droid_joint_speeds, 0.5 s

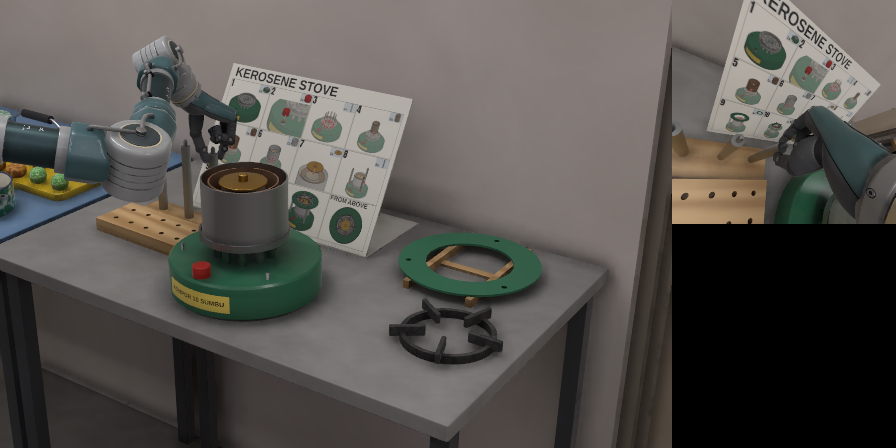R joints 70 48 -63 93 45 -84 60, 645 -239 155, 0 1 -100, 93 -36 0, 4, tips 15 33 124, 16 61 125, 6 44 70, -10 40 62, -21 40 56. Torso joints 618. Base. Camera -745 -1508 840, 75 53 -40, 58 -81 1

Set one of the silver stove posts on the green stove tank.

[0.04, 0.00, 0.02, 0.00, 0.02, -0.04, -0.02, 1.00, 0.000, 0.000, 0.000, 0.000, 0.000, 0.000, 0.000, 0.001, -0.008, 0.000, 0.001, -0.006, -0.001, 0.000, -0.005, 0.000, 0.000, 0.000, 0.000]
